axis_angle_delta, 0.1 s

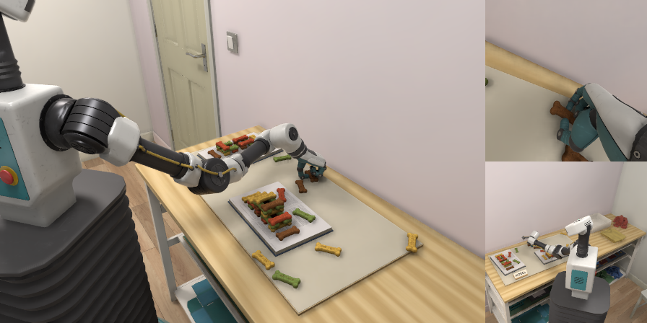R 542 -599 4, 0 -1 -100, 52 -86 1, 7, tips 18 31 106, 18 62 107, 7 43 66, -9 40 59, -21 40 54. Base. Camera -569 -729 734, 81 28 -51, 30 -95 -5

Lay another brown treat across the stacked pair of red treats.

position: -0.1 0.0 0.3; rotation: 0.94 0.34 -0.01 0.7; gripper: 0.0; thumb: 0.0 0.2 -0.1; index: 0.1 -0.5 -0.1; middle: 0.0 0.0 -0.1; ring: -0.1 0.1 -0.1; little: 0.0 0.0 0.0
base: 0.0 0.0 0.0
